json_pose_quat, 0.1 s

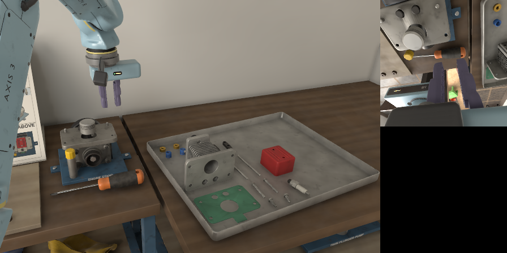R 534 -239 173, -4 0 -100, 2 -100 0, 18. Base. Camera -201 -146 507, 81 -33 -48, -36 -93 3
{"arm": {"position": [0.534, -0.239, 0.173], "rotation": [0.002, 1.000, 0.009, -0.019], "gripper": 0.018}, "base": [0.000, 0.000, 0.000]}

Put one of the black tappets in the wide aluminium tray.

{"arm": {"position": [0.576, -0.211, 0.156], "rotation": [0.000, 1.000, 0.006, -0.009]}}
